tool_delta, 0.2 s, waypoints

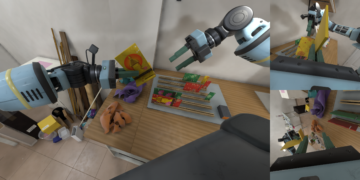R 172 234 372, -72 69 -7, 69 73 2, 48. L 1 230 304, 99 5 14, 14 -1 -99, 3. Base. Camera 510, 0 73 68, 100 0 0

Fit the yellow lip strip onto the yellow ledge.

R519544480486503504500 L500500500500500500497 B500500500
